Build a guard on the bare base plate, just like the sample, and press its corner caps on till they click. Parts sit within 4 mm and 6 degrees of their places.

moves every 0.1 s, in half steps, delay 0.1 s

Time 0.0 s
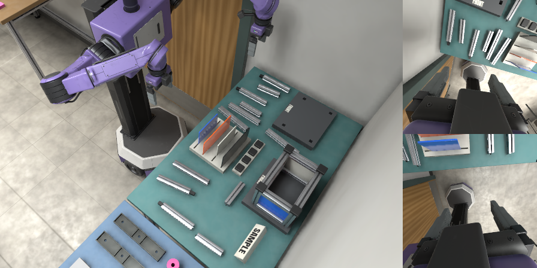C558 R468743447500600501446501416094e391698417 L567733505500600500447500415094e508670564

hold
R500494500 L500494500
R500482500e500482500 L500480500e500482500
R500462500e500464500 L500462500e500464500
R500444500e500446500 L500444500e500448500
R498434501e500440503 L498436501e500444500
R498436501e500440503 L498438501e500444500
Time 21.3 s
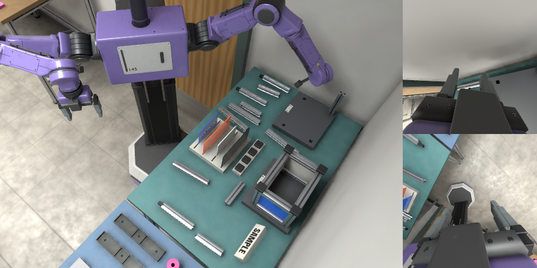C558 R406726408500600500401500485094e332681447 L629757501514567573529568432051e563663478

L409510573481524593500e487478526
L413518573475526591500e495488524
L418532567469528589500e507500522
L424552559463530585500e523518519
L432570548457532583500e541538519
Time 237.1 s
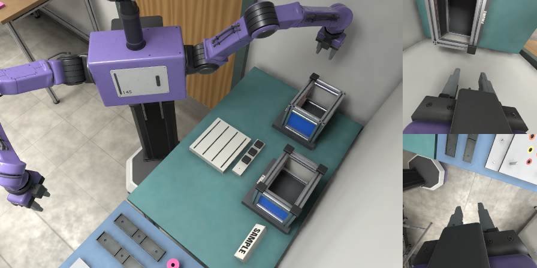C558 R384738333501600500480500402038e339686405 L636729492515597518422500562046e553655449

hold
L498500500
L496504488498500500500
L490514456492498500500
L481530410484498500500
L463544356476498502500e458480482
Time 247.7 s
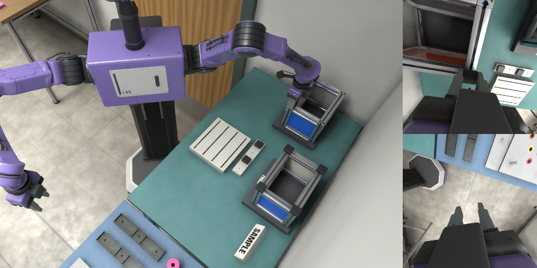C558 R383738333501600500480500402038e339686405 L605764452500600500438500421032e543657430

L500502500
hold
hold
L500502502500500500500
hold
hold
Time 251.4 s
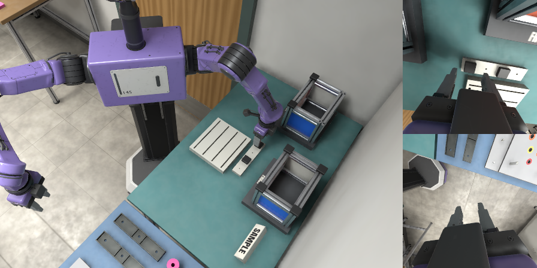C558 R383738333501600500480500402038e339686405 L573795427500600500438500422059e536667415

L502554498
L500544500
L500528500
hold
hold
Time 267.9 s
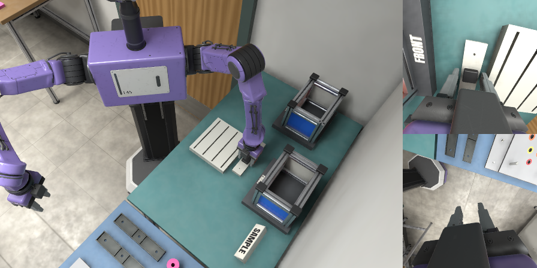C558 R384738333501600500480500402038e339686405 L558805407500600500422500563051e541668416

hold
hold
L500500500500500500460
L500500500500500500460
L500500500500500500467
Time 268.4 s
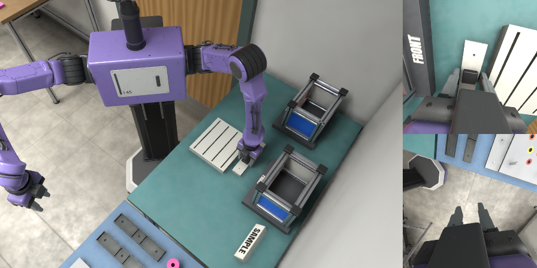C558 R384738333501600500480500402038e339686405 L558805407500600500422500563032e542668417

hold
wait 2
L500478502
L502454502
L510428504e442448520
L522412506e436444528
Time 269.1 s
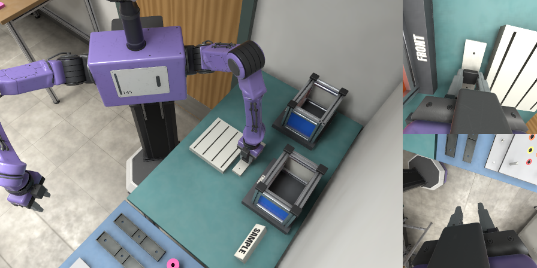C558 R384738333500600500480500402038e339686404 L558800407500600500422500563032e540666418

L552404516
L584400527
L612404535
L626410539e506476538
L632414541e518486532
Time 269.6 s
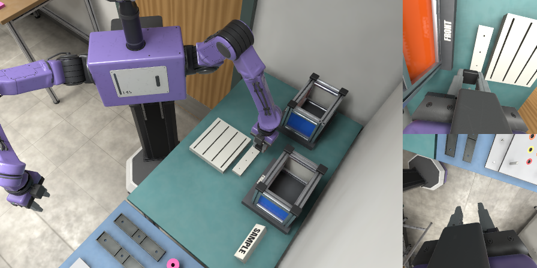C558 R384738333501600500480500402038e339686405 L575779412500600499422500563032e532654428

L634416543e526492528
L632414543
L634416543
L634416543
L634418543502498500500e554512526
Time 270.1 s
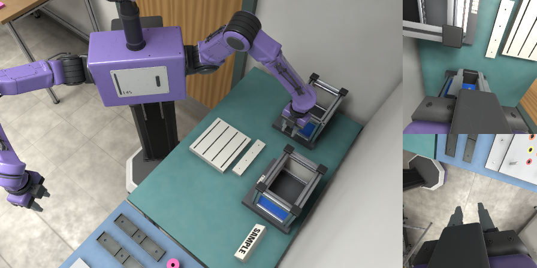C558 R383738333501600500480500402038e339686405 L602761421500600500422500563032e539653434

L634420543e558518526
L630426543e564524526
L620448539500498498500e568532527
L602476535e566536520
L568510523
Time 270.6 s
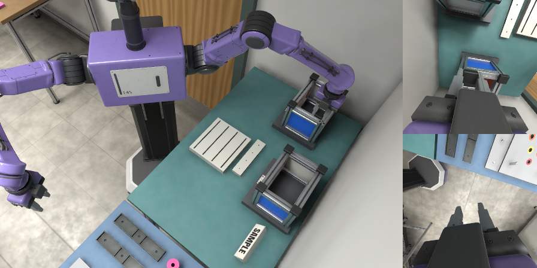C558 R384738333501600500480500402038e339686405 L628748429499600500421499562032e553658440

L534532510
L510530502
L500518498
hold
hold
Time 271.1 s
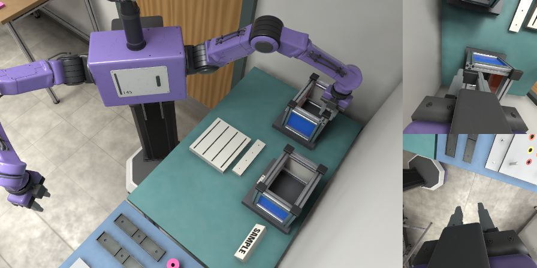C558 R384738333501600500480500402038e339686405 L632752431500600500421500562032e557661440

hold
hold
L500524500
L498544500
L498556500
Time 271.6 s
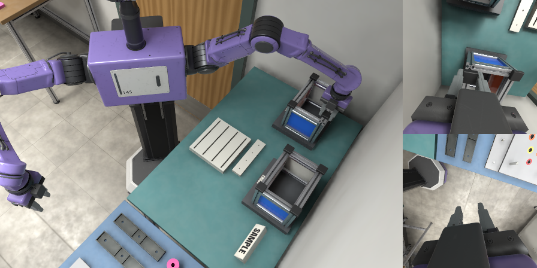C558 R384738333501600500480500402038e339686405 L632755431500600500421500562032e558662440

L500550498
L500540498
L500530500
hold
L498510500
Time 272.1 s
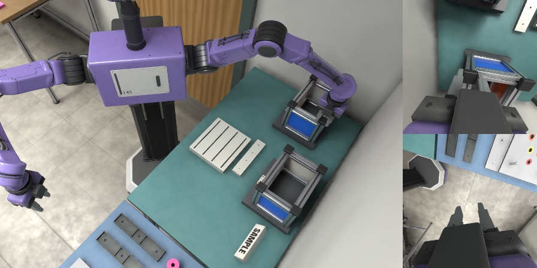C558 R384738333501600500480500402038e339686405 L632763430500600500421500562032e561665439

hold
L500502500
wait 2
L500506500
L500510500
L500516500
L500520500
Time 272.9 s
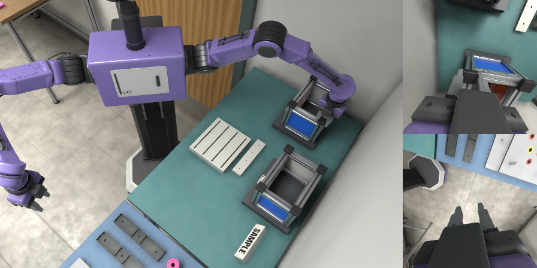C558 R383738333501600500480500402038e339686404 L632764430500600500421500562032e561665439

L500524500
L500526500
hold
hold
L502518502
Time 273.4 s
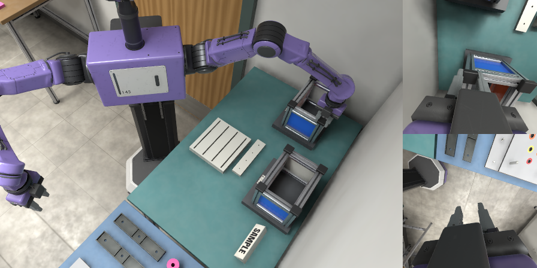C558 R383738334501600500480500402038e339686404 L632764430501600500421501562032e561666439

L502514502
L502508500
L502504500
hold
hold
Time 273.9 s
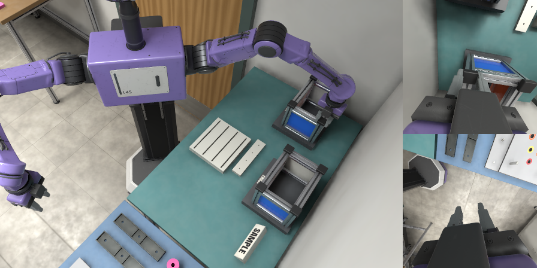C558 R383738333501600500480500402038e339686405 L632764430500600500421500562032e561666440

hold
L500500500
hold
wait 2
L500500500500500500514
hold
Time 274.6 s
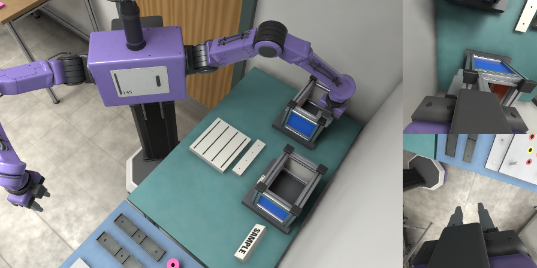C558 R384738333501600500480500402038e339686405 L632764430500600500421500562032e561665440

hold
hold
hold
L500490500
L500480500500500500534
L500470500
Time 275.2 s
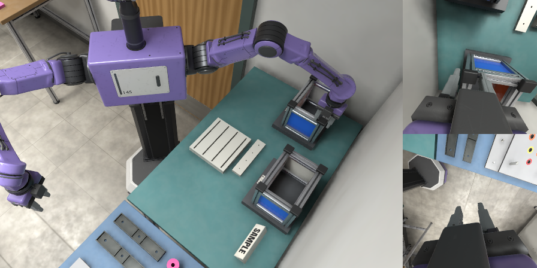C558 R384738333501600500480500402038e339686405 L632763430500600500421500562061e560665440

L500466500
L500474502
L500484502
hold
hold
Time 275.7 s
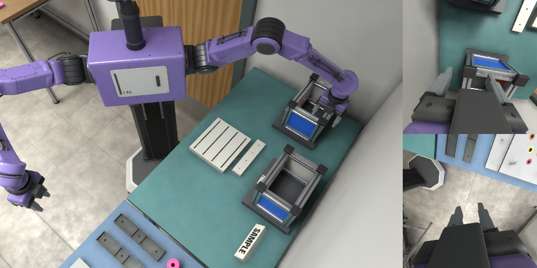C558 R384738333501600500480500402038e339686405 L632758431500600500421500562080e559663441

hold
L498500496
L492496478498500500500
L476486440496500500500
L453474390494498502500e468482482
L419460337492498504500e452474476
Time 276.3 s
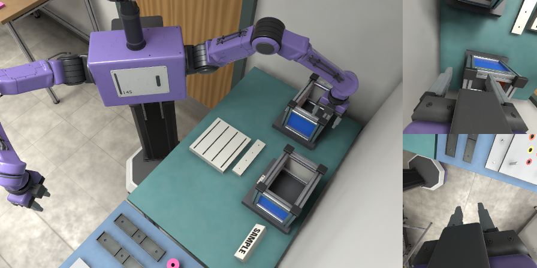C558 R384738334500600500480500402038e339686405 L630757425500600499421501562080e556662439

L382448299492498504500e438468472
L344438279492500504500e422464467
L306432277496500504500e412464467
L276434290e404466469
L257442318502502502500e402470473
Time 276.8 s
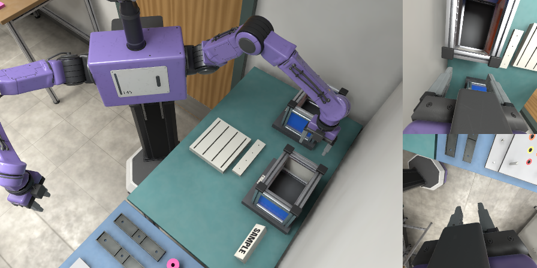C558 R384738333500600500480500402038e339686405 L602746383498600494421502561080e540655432

L255454356506502500500e404476477
L271468394508502498500e414482483
L303480429508502498500e428488489
L350490455506502498500e446492494
L404496477e466496498
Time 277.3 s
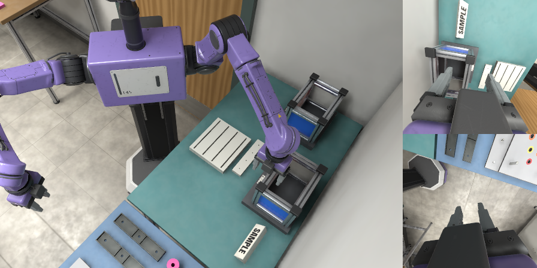C558 R383738333501600500480500402038e339686404 L556738357500600499421501562080e523651428

Le484498500
L484500498
hold
hold
L500500500500500500500
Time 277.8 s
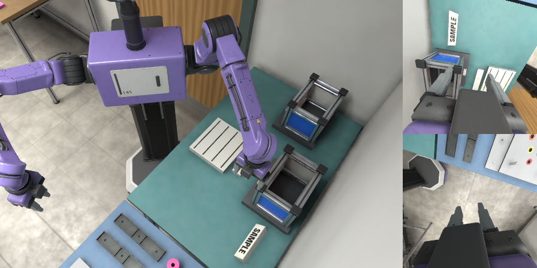C558 R384738333501600500480500402038e339686404 L547738355500600500422500562080e520651428

hold
hold
hold
hold
hold
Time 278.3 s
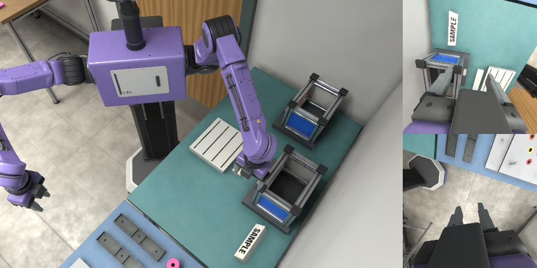C558 R384738333501600500480500402038e339686405 L547738355500600500422500562080e520651428

hold
hold
hold
hold
hold
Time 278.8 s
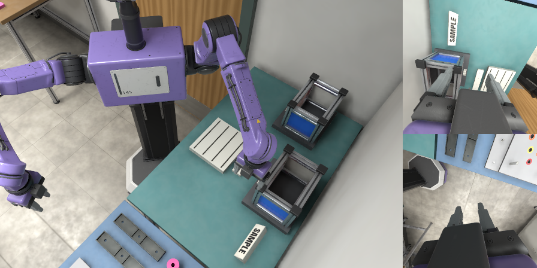C558 R384738333501600500480500402038e339686405 L547738355500600500422500562080e520651428

done
